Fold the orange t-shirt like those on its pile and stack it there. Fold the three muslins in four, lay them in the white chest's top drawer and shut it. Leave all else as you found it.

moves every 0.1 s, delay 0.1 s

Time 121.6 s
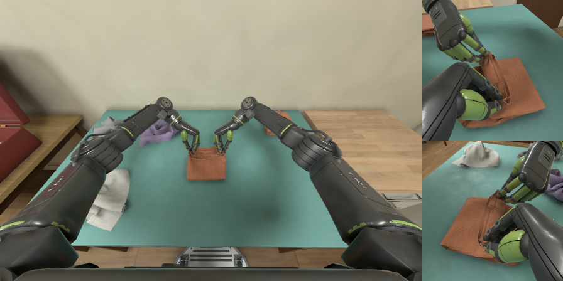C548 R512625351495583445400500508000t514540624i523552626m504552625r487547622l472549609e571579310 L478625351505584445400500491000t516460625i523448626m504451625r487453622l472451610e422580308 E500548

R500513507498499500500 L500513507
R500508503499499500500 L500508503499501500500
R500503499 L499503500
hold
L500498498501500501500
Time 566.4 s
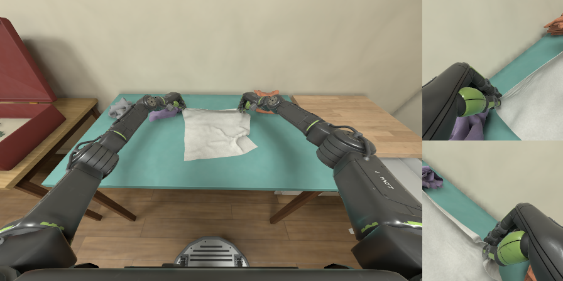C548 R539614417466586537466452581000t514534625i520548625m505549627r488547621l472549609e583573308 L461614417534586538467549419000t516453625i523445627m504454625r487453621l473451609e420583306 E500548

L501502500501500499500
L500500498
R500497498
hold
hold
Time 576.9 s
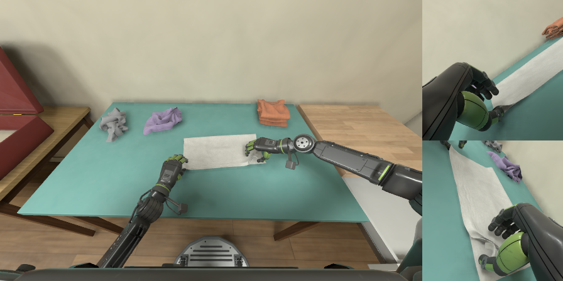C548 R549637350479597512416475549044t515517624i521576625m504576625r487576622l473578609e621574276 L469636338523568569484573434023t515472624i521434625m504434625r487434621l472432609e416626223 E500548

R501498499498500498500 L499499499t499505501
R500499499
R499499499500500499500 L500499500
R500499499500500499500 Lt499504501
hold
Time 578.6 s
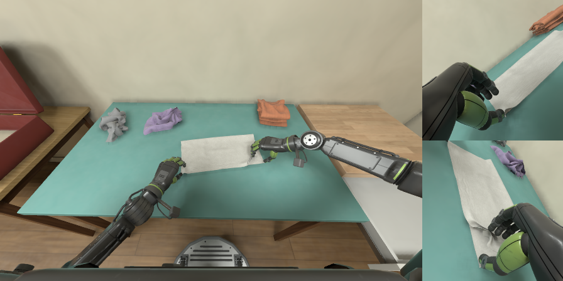C548 R555632347485598509415482549043t515518624i521575625m504576625r487576622l473578609e623568273 L467632331525579556474561426024t515474625i521434625m504434625r487434621l472432609e396616230 E500548

R508488496500501500500 L492487500491511505500
R509487496501502500500 L492487503492510505500
R509486496501503501500 L493487504492510505500
R509486496501504501500 L493488506493510506500
R509486497501504501500 L492488508494510506500
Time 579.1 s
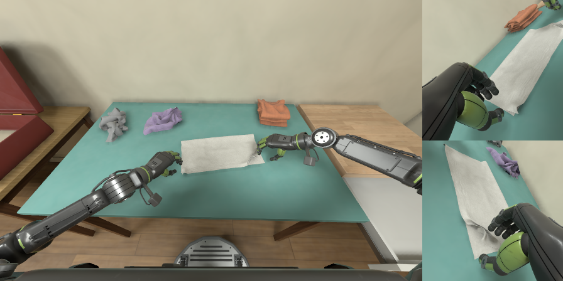C548 R560626345484598510416481552043t515518624i521575625m504576625r487576622l473578609e627565268 L464625330525590536452544424023t515472624i521434625m504434625r487434621l472432609e378595249 E500548

R507489497501504501500 L494490507495508504500
R504492497500503501500 L496493505497506502500
R502496498 L498496502
hold
R500499499
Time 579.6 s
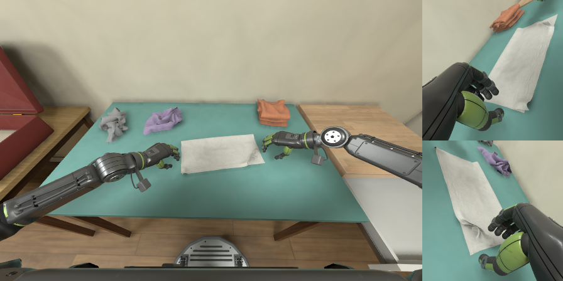C548 R563621344483598512420480556043t515518624i521575625m504576625r487576622l473578609e628563264 L461622333522594526440534428023t515472624i521434625m504434625r487434621l472432609e374585257 E500548

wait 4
L500499498
hold
hold
hold
R497499501t500511500i500489500m500488500r500488500l500489500 L505499503499501501500
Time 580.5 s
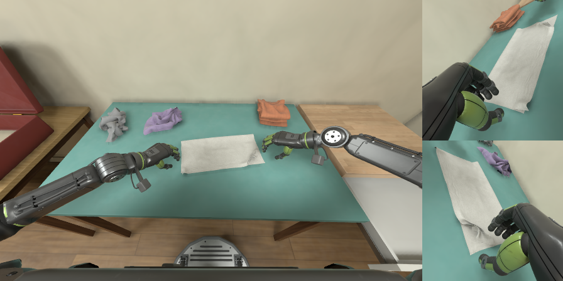C548 R564621345483598512420480556043t515518624i521575625m504576625r487576622l473578609e629563264 L461622333523594526440535428023t515472624i521434625m504434625r487434621l472432609e374585257 E500548

R493499503 L510499506499503501500
R490499505499501499500t500511500i500489500m500487499r500487500l500489500 L516500510498504502500
R488500506499501498500t500509500i500496500r500494500 L520500513498504503500
R488500506499500498500t500502500i500496500m500496500r500496500l500495500 L522499514498505503500
R488500506499500498500t500502500i500496500 L521499513497505502500
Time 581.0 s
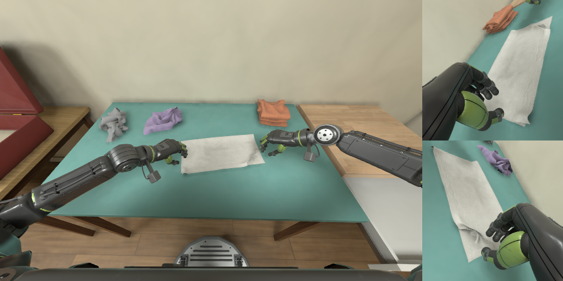C548 R559622347485598510420482557016t515531624i521563625m504561625r487562622l473565609e627564268 L469622338520595522434530431023t515472624i521434625m504434625r487434621l472432609e380590266 E500548

R488501506499501498500i500499500m500500501 L521499512497505503500
R487501506499501498500t500507498i500498499m500499499 L522499512498505503500
R487501506499500498500t500502500i500499500m500499500e492498516 L522500512498505503500
R487501506499500498500t501507498i500496499m500497499 L521500513497505503500
R487501507499501498500t501511497i499493499m500496499 L521500513497505503500
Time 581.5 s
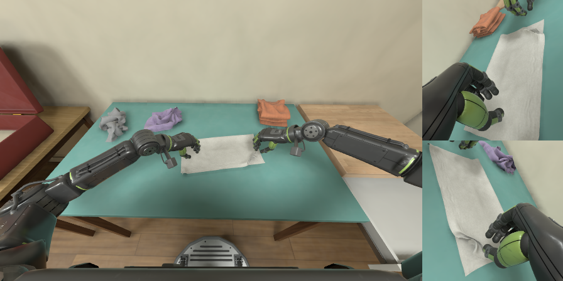C548 R552623351489599508420486558010t515535623i521560625m504560625r487561622l473563609e623564275 L481622345516598514426522437023t515472624i521434625m504434625r487434621l472432609e391593280 E500548

R487502507498501498500t500500501i500501500m500499500 L521500512497504504500
R487502507498500497500t500503500i500499500m500499500 L522501513497504504500
R485503508499500497500t499492502i500504501m500503501 L523502514497505504500
R484504508498501497500i500502501 L525504514497506505500
R484505508498501497500 L525505514497506506500
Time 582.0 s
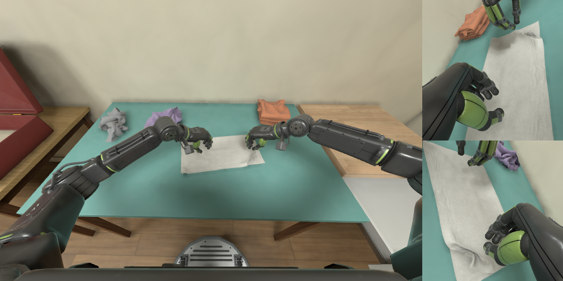C548 R545625355494600505420492559005t515538623i521558625m504558625r487561622l473563609e618564283 L493624353510599506419512443023t515472624i521434625m504434625r487434621l472432609e405593293 E500548

R486505509498501497500 L524506513497505506500
R487506508498501497500 L522508512497504505500
R488507506499500497500 L517510510498503503500
R490509504499500498500 L513511507499502502500
R493513503 L507515504500501501500
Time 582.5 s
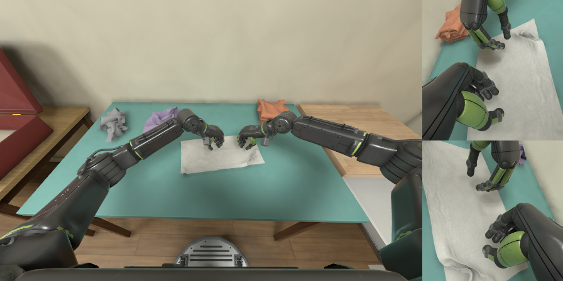C548 R538629359499600501420499560011t515534624i521560625m504560625r487561622l473563609e610566292 L505629359501600500414500449023t515472624i521434625m504434625r487434621l472432609e421591303 E500548

R495516502 L503518503
R497515500 L501517501e504503499
R499512499 L500513499
R499506499 L499506499500500500500
hold
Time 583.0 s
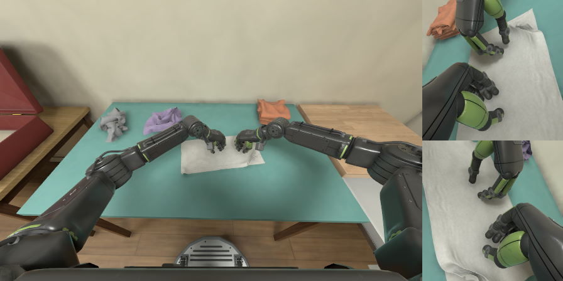C548 R537637361500600500420500560011t515534624i521560625m504560625r487561622l473563609e607570294 L507638361500600500413500450023t515472624i521434625m504434625r487434621l472432609e425593303 E500548

Lm500501500r500504500l500504500
Lt501495499i500502499m500502499r500506500l500505500
Lt501491498i500504499m500503499
Lt501491498
Lt500503501i500499501m500499501r500495500l500496500
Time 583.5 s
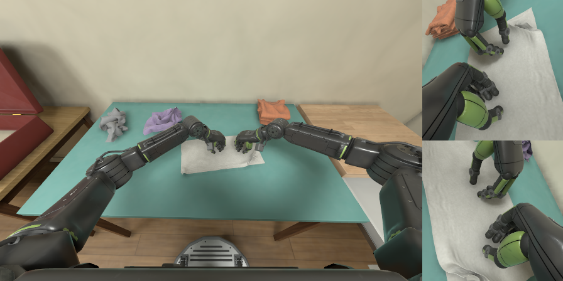C548 R537637361500600500420500560011t515534624i521560625m504560625r487561622l473563609e607570294 L507638361500600500413500450015t516467623i521437624m504436625r487439621l472437609e426593303 E500548

Li500497501m500498501
hold
hold
L499499500
L499500500
L499501499
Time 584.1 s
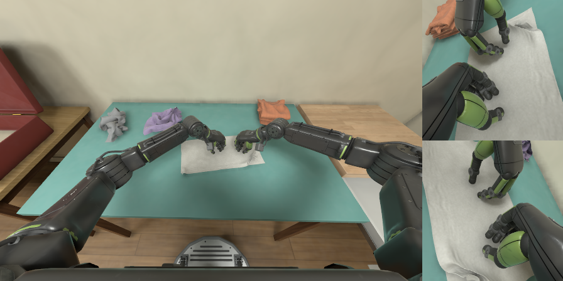C548 R537637361500600500420500560011t515534624i521560625m504560625r487561622l473563609e607570294 L507638361500600500413499450021t515471624i521435625m504435625r487434621l472432609e426593303 E500548

L499502498
L499503499
hold
Lm500499500
Li500499501m500498500
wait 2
Lt500501500
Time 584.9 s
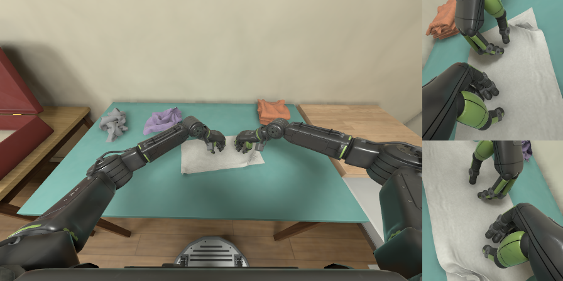C548 R537637361500600500420500560011t515534624i521560625m504560625r487561622l473563609e607570294 L507638362500600500413500450022t515472624i521436625m504434625r487434621l472432609e426593303 E500548

Lm500501500
R500499498 Li501497500
R502500497 Lt500499500
R505500495
R507500493 L498502498i500497501
R508500492
R508500492 Lt500501500
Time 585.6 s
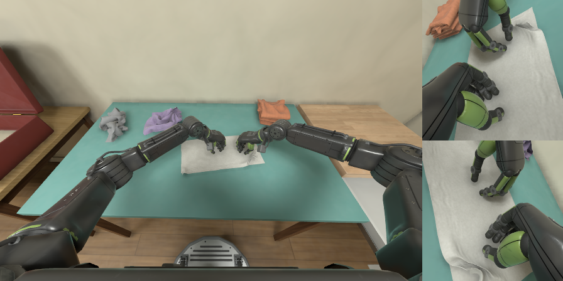C548 R539638359500600500420500560011t515534624i521560625m504560625r487561622l473563609e609570292 L507638361500600500413500450022t515471624i521435625m504435625r487434621l472432609e426593303 E500548

R509499492500500499500 Lm500500501
R508499492
R509499492
R508499492
R509499492
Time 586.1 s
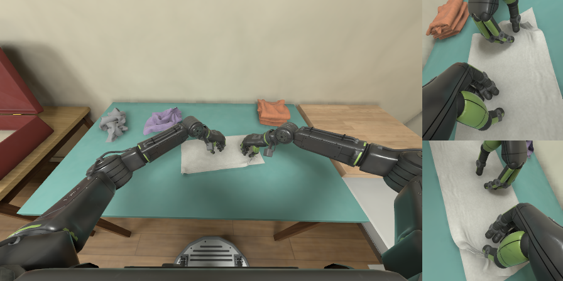C548 R544638355500600500420500560011t515534624i521560625m504560625r487561622l473563609e613569288 L507638361500600500413500450022t515472624i521434625m504435625r487434621l472432609e426593303 E500548

R509499492
R508499492e506495494 Lm499499500
R508499492
R509498493
R508498492
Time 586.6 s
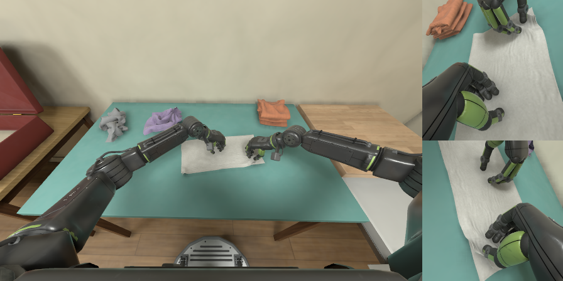C548 R549638351500600500420500560011t515534624i521560625m504560625r487561622l473563609e617568284 L507638361500600500413500450022t515472624i521435625m504434625r487434621l472432609e426593303 E500548

R508499492
R509499492 Li500498501
R509499492 Lm501500500
R509499492
R510499492
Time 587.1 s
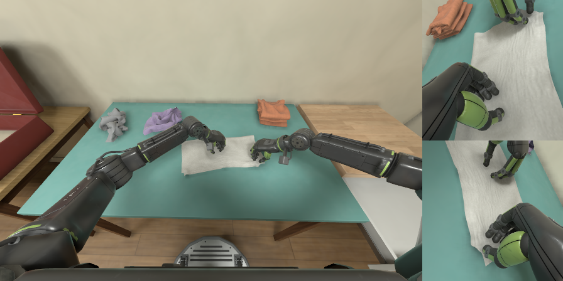C548 R554638347500600500420500560011t515534624i521561626m504560625r487561622l473563609e620567279 L507638362500600500413500450023t515472624i521435626m504434625r487434621l472432609e426593303 E500548

R510499492i500497499
R509499492i500495499
R509499492i500492498
R510499493i499490498
R510500493i499488497 Li499503499
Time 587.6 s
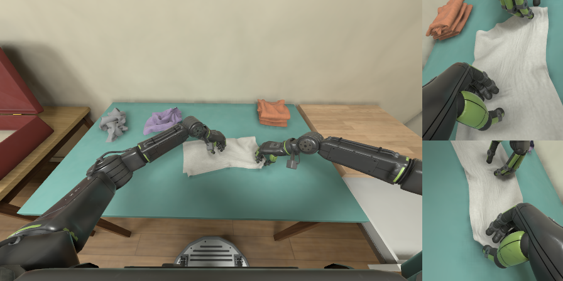C548 R559638343500600500420500560014t515534624i522567627m504560625r487561622l473563609e623566274 L507638361501600500413501450025t515472624i522431627m504434625r487434621l472432609e426593303 E500548

R510499492i499487496 Li499505499
R510498492i499485496 Li498506498
R509496493i499486496 Li498506498
R508493493i499487496 Li499507498
R506491494i499490496
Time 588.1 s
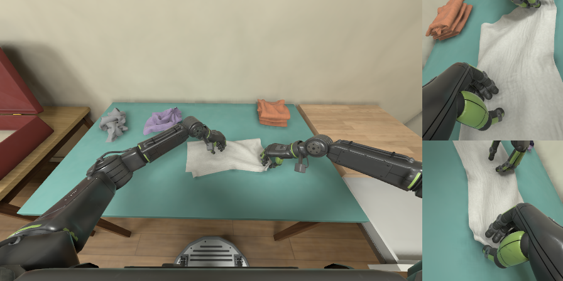C548 R564637340500600501420500560011t515534624i521560626m504560625r487561622l473563609e626565269 L507638361501600500413501450024t515472624i521432625m504434625r487434621l472432609e426593303 E500548

R505493496i499495498 Li500502500
R501495498i500506502 Li501498501
Ri501509503 L498503499t499501501m499500501
R499498499
Li500497501
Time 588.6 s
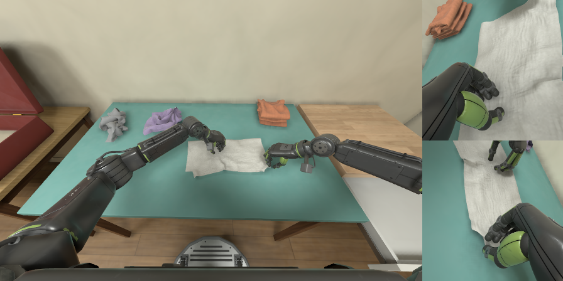C548 R566635338500600500420500560009t515534624i521556624m504560625r487561622l473563609e627563266 L507638362500600500413500450020t516471624i521437625m504435625r487434621l472432609e426593303 E500548

L498503499
R499498500t500492500i500508500m500508500r500507500l500508500 L498501499t499506500i500493500m500495500r500496500l500496500
R500492500501500502500t500490500i500510500m500510500r500509500 L497493499t498507500i500493500m500494500
R501486500502500503500l500508500 L496485500t499508500i500492500m500494500l500496500
R503484499502500503500 L495478499t500502500i500498500m500498500
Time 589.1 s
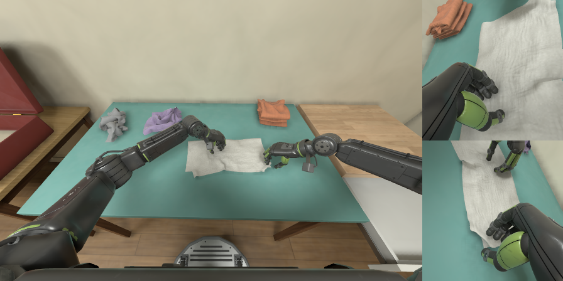C548 R567633338498600501420498560025t515527624i521567625m504568625r487568622l473569609e627563265 L506636361500600500413499450031t514476625i521430625m504430625r487430621l472429609e425593303 E500548

R503485499502499503500 L493477498t501499500i500501500m500501500
R504488499502499503500 L487481495501499499500i500503500
R503491500502499503500 L481485492502498498500
R503494500502499502500 L474489489502497497500
R503495499502499502500 L470489487502497496500
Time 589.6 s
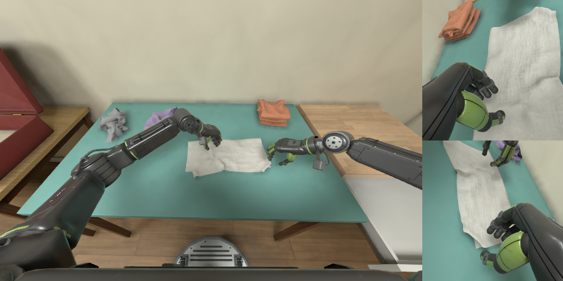C548 R569627339493600505420491559031t515524624i521569625m504570625r487570622l473572609e629561261 L499627359502600502414502448031t515476625i521430625m504430625r487430621l472428609e418590303 E500548

R503495499 L467491485502497496500
R504495500501499501500 L465492484502497496500
R504495500501499502500 L465494484502497496500
R505496500501499502500 L466494485502498496500
R506495501501500502500 L468495486502499497500
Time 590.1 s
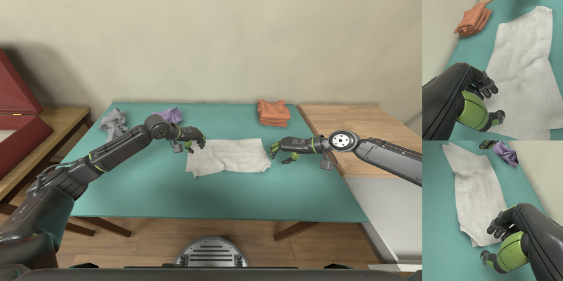C548 R571624339489599507419487557031t515524624i521569625m504570625r487570622l473572609e630561259 L482623351509599507418512444031t515476625i521431625m504430625r487430621l472428609e399591291 E500548

R505494501502500502500 L469496487502500497500
R505494500502500502500 L470497488502500497500
R506494500502500502500 L471497488501500498500
R508494501502500502500 L470497488501500498500
R508494501501500502500 L471498489501500498500
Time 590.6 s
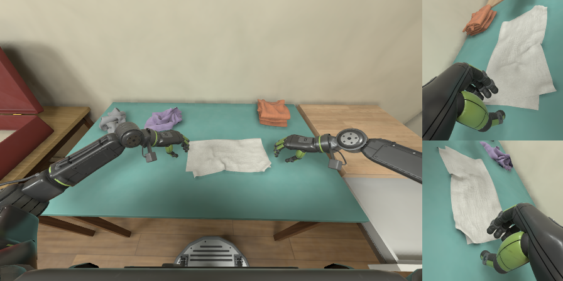C548 R575622340485598510420482557031t515524624i521569625m504570625r487570622l473572609e631560257 L465621345514598511419518444031t515476625i521431625m504430625r487430621l472428609e385587277 E500548

R505494500501500502500 L478499491501500498500
R503496500 L485499494
R502498500 L492499497
hold
hold
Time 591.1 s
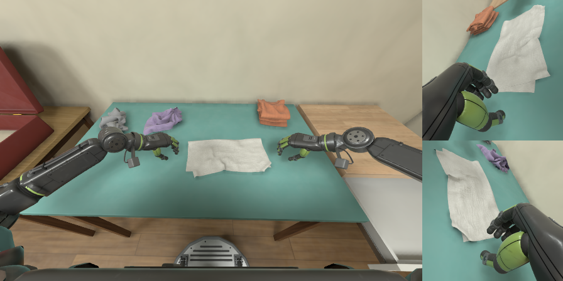C548 R577620341483598512420480556031t515524624i521569625m504570625r487570622l473572609e631560256 L457621342517598512420520444031t515476625i521431625m504430625r487430621l472428609e378583268 E500548

hold
L500499499
hold
L500500499
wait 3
B504497500
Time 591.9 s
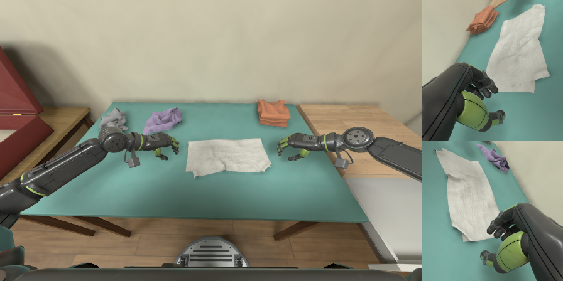C548 R577620341483598512420480556031t515524624i521569625m504570625r487570622l473572609e631560256 L457621342516598512420520444031t515476625i521431625m504430625r487430621l472428609e378583268 E500548

B515489500
B527479500
B536473500
B538472500
B533475500
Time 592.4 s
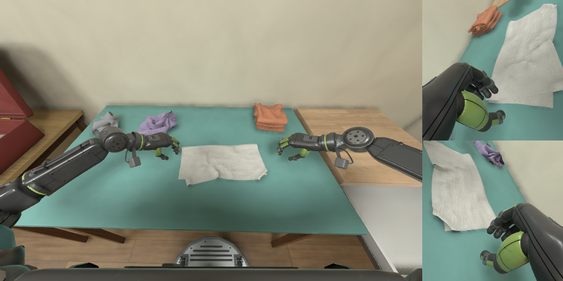C548 R578620341483598512420480557031t515524624i521569625m504570625r487570622l473572609e630560254 L457621343517598512420520444031t515476625i521431625m504430625r487430621l472428609e377583267 E500548

B522483500
R496495493501500500500
hold
hold
hold
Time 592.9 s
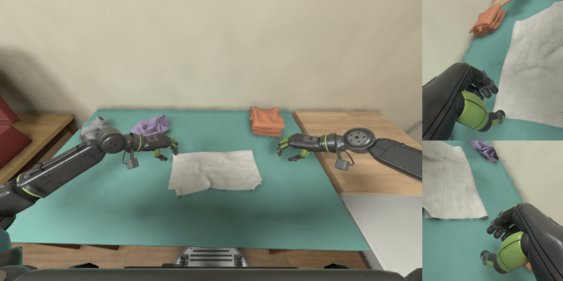C548 R577620340483598512420479556031t515524624i521569625m504570625r487570622l473572609e631560255 L456621341516598512420520444031t515476625i521431625m504430625r487430621l472428609e377582268 E500548

hold
hold
hold
hold
hold
